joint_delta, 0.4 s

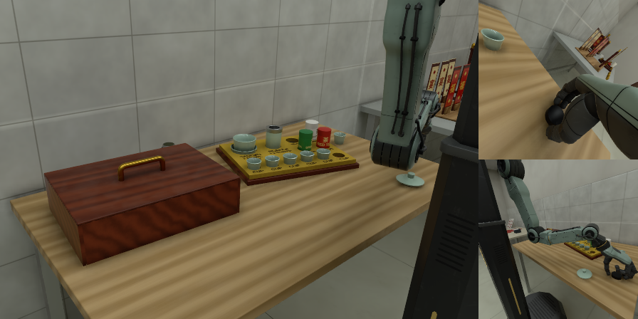R joints 74 10 91 4 -63 -6, 264 -546 20, 1 -3 -100, 36 -93 3, 53, tips 19 20 149, 31 92 150, 8 92 150, -14 48 80. Torso joints 697. Base. Camera -281 771 555, 66 -64 -40, -69 -73 3

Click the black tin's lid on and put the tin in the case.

R500500499500502500486t500507500i500491500m500491500r500500500 B500500500
